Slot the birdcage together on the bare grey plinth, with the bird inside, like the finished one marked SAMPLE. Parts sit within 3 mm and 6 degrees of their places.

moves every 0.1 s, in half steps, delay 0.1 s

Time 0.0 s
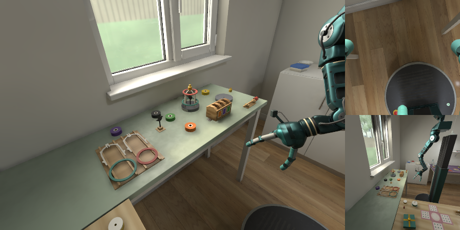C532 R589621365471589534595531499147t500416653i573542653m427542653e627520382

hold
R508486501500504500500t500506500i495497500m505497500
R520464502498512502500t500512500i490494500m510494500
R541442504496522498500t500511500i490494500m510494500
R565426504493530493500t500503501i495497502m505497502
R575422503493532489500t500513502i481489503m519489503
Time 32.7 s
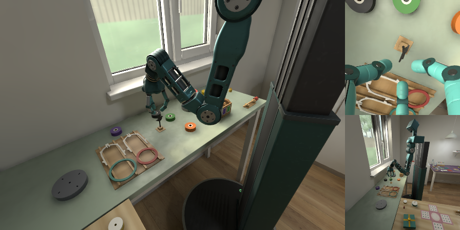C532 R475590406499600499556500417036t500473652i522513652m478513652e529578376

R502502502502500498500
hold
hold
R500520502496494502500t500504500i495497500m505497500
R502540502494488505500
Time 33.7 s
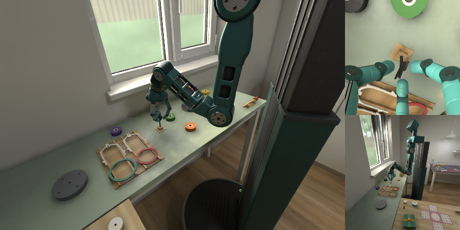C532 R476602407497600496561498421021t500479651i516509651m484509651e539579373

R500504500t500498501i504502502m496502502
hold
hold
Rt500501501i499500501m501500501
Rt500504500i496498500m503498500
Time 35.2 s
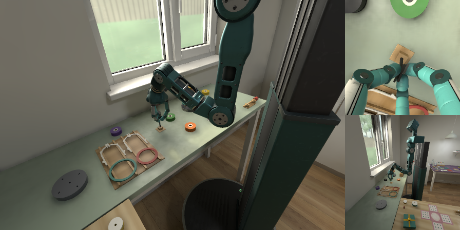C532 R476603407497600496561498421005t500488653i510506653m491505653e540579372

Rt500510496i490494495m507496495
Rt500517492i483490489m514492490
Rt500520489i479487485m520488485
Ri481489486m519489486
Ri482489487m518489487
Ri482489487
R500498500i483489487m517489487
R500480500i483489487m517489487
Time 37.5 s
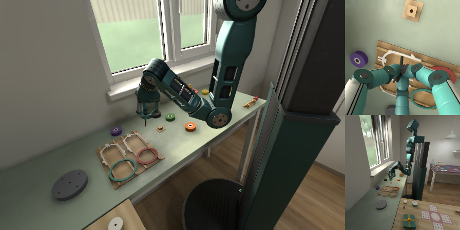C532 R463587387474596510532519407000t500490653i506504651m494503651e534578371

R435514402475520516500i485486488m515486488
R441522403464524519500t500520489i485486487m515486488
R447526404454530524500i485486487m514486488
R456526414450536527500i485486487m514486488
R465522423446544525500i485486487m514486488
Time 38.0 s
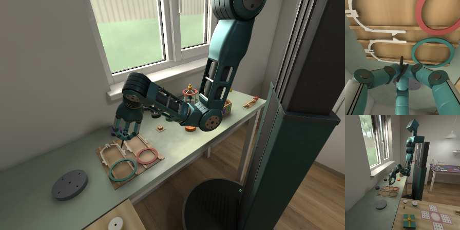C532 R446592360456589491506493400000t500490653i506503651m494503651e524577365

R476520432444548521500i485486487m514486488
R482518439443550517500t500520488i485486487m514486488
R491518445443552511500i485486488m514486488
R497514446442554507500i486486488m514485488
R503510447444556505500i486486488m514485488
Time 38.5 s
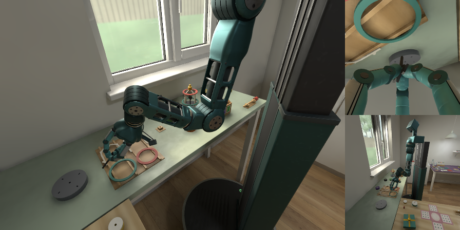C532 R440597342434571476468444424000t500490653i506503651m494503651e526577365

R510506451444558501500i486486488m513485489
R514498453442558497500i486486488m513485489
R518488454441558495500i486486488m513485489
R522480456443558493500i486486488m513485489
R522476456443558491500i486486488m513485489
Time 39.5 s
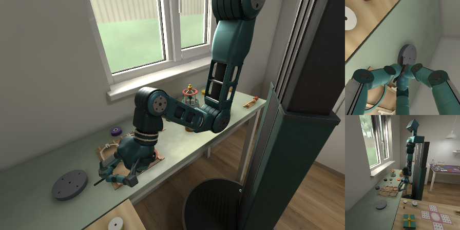C532 R449587317421561491446437555000t500490653i506504651m494503651e530578363

R509482485475520494500i487485489m512485490
R503490492488512497500i487485489m512485490
R502498498i487485489m512485490
Rt500518490i481489486m519489486
R500500502
hold
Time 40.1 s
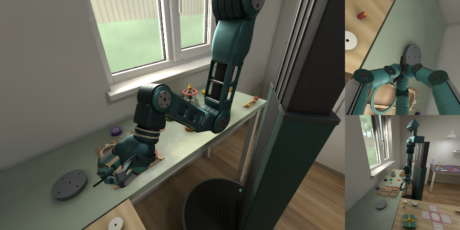C532 R450584315422563493452448570000t500490653i506503651m494503652e530577363

hold
B502500496
B507500486
B515500471
B522499457
R494502505 B528499445
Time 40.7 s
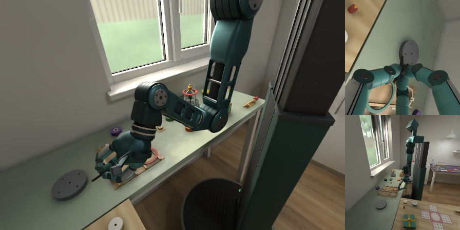C532 R446584320422562496455447572000t500490653i506503651m494503652e527577365

B533498437
R498500504 B536498430
B537497428
B537498430
B535498436
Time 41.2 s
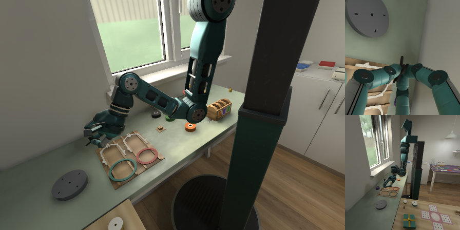C532 R422584358423562515474448581000t500490653i506503651m494503652e512578382

B530498442
B524499452
B518499466
R504498496 B511499480
hold
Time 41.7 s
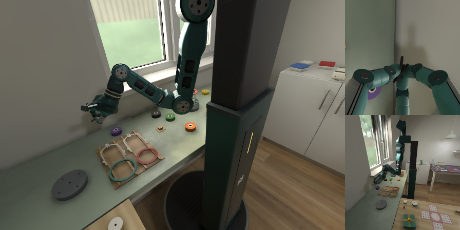C532 R410585394428563530490448585000t500490653i506503651m494503652e503578398

R501498494
hold
hold
hold
hold
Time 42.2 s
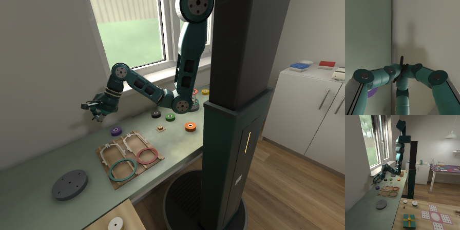C532 R410584395428562531491448585000t500490653i506503651m494503652e503577399

hold
R500500500
hold
hold
R494506478494502497500 B500500500
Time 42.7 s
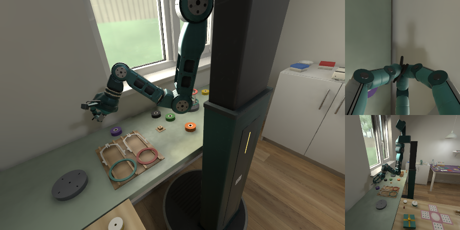C532 R410584395428562531491448585000t500490653i506503651m494503652e503577399

R485510451485504491500
R477514424477508486500
R473518404468512481500
R472518390466516477500
R473514384465518473500
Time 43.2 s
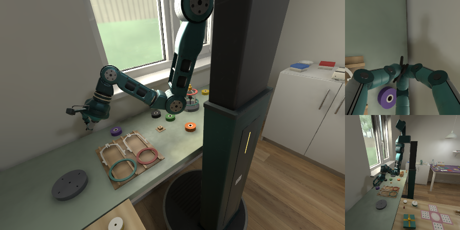C532 R405588379437574524493464593000t500490653i506503651m494503651e494575395

R477506380465524467500
R481502381464530463500
R486502389468536459500
R491502400472540456500
R495504424476538462500
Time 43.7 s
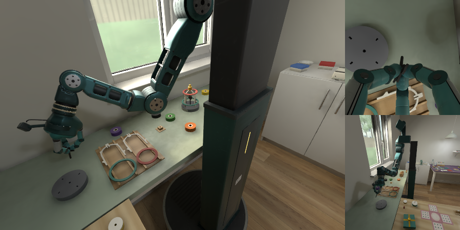C532 R400591347469595510512493599000t500490653i506503651m494503651e474565382

R497510448483534467500
R499514472488526475500
R501514486492518483500
R499508494495510490500
R500502498
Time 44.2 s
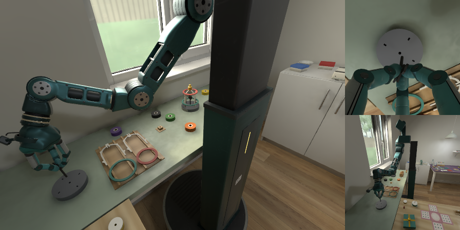C532 R400594333499600501539500592000t500490653i506503651m494503651e465556376

hold
hold
R502510502496500504500
R504522502495500509500
R504524504495500507500
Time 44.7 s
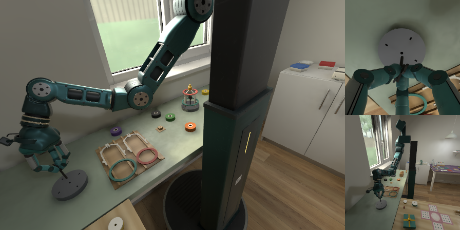C532 R400595333499600498540502592000t500490653i506503651m494503651e465557377

R504518502496500504500
R502512502
hold
hold
hold
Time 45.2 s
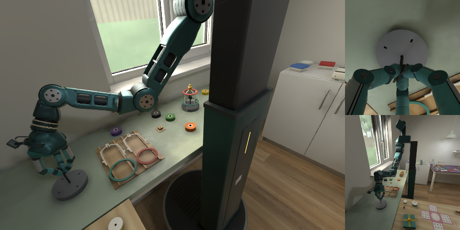C532 R401599333495600496540506591000t500490653i506503651m494503651e468560378

hold
R500500498
R500504498500500498500
R500508498
R500510500
R500508502
R498508502
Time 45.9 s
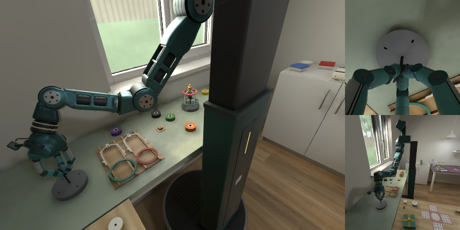C532 R401601333496600496540505591000t500490653i506503651m494503651e468560378

R498508502
R500506500
hold
hold
Ri482489487m517489487
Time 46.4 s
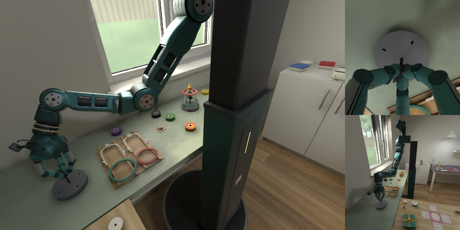C532 R401602333496600496540505591000t500490653i506503651m494503651e468560379

Rt500509496i491494495m509495495
Rt500499500i500500501m500500501
Ri501500500m499500500
Rt500499499i501501499m499501499
Rt500499499i502501499m498501499
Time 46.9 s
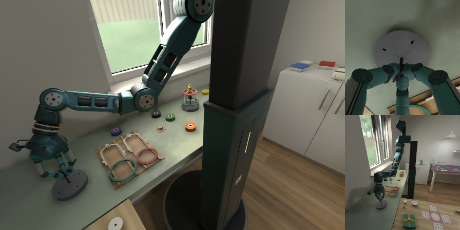C532 R401602333496600496540505591003t500487653i507504652m493504652e468560379

Rt500498499i503502499m497502499
Rt500491499i510506500m490506500
Rt500491500i510506501m490506501
Rt500495500i507504501m492504501
hold
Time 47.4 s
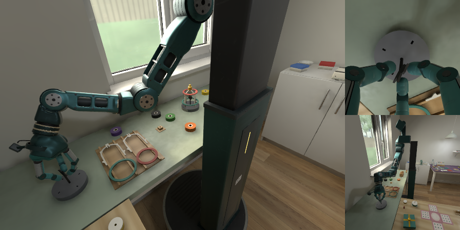C532 R401602333496600496540505591022t500479652i516509652m484509652e469560379

R500490500
R500476500
R500464500
R500458500
R500466500
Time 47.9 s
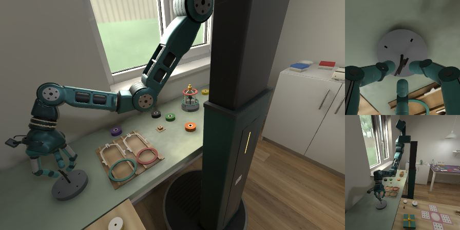C532 R401597333496600496540505591024t500479652i517510652m482510652e468559378

hold
hold
R500498504500498500500t500499500i502501500m499501500
R510486517496496502500t500494500i506504500m494503500
R521474536493494507500t500488500i511506500m490506500
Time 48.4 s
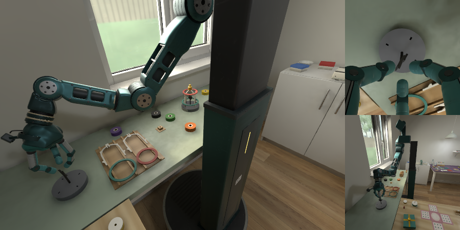C532 R401593334496600496539506592025t500478652i518510652m482511652e467559378

R536480565493492507500t500484500i514508500m486508500
R548496590494492505500t500482500i516509500m484509500
R558512601500494502500t500482500i517510500m483510500
R566522602504496500500t500482500i517510500m483510500
R569528598506498495500t500482500i517510500m483510500
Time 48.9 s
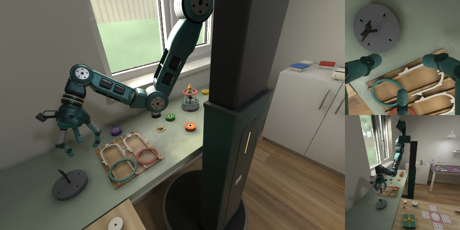C532 R413591355491599491533512594073t500454653i539522652m461522652e478568390

R573530594507500493500t500486500i513507500m487507500
R575534592509502491500t500492500
R572536588509502491500
R565536576509504491500
R556536561507504491500
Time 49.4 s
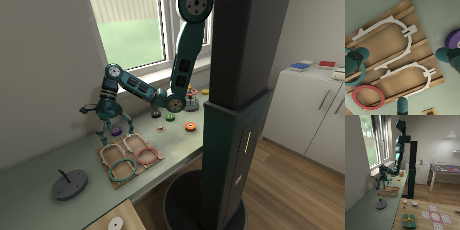C532 R433600380496600497534504594107t500438653i553531652m447531652e496576400

R540534544505504493500
R527528530
R513516515
hold
hold
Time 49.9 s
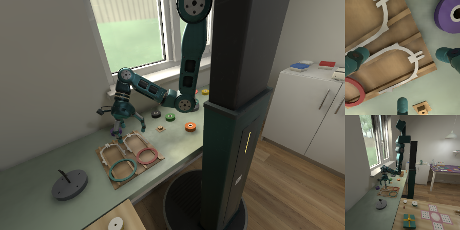C532 R442607389499600500536500593107t500438653i554531652m446531652e507578401

hold
R502514502
R504526504500502498500
R504530504
R504528502
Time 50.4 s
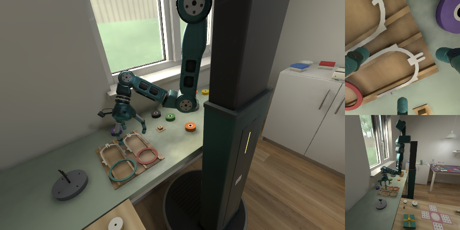C532 R442610389500600500537500593107t500438653i554531652m446531652e509578401

R502524502
R500520500
R498512500
hold
hold
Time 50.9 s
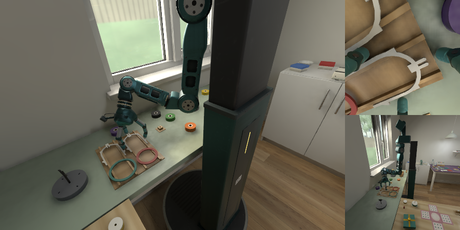C532 R442615389501600500537500593107t500438653i554531652m446531652e511579401

hold
Rt500506500m514492500
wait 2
Rt500506499m510495499
Rt500510499m514492499
Rt500515498m517490497
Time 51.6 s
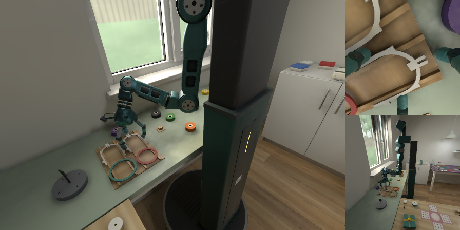C532 R442615389500600500537500593098t500440653i554531652m455526653e511579401

Rt500518498m518489497
Rt500521498
Rt500523498
hold
hold
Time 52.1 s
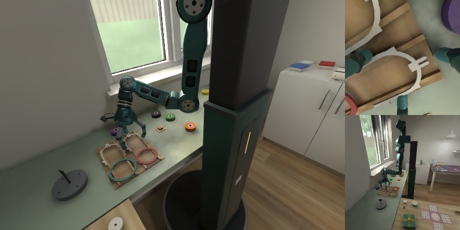C532 R442615389500600500537500593097t500444652i554531652m454526653e511579401

R500480500
R500462500
R500458500
R500466500
R500482500
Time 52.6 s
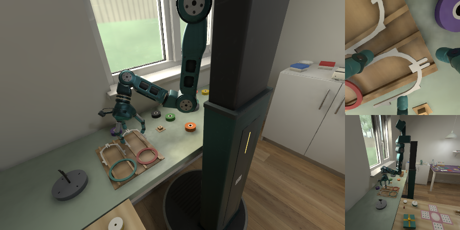C532 R442608389500600500537500593097t500445652i554531652m453527653e509578401

R500494500
hold
hold
R493490495501488508500
R485478487499474516500
R472468478496462524500
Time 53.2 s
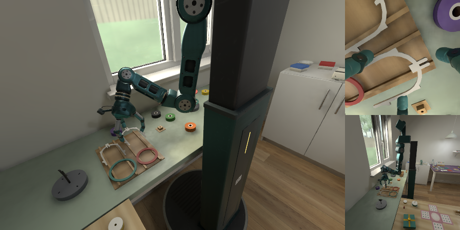C532 R442606389498600500534501594097t500445652i554531652m453527653e507578401

R459464470493452533500
R452468462492446539500
R448472459488444541500
R448474457486446541500
R446476459484448542500
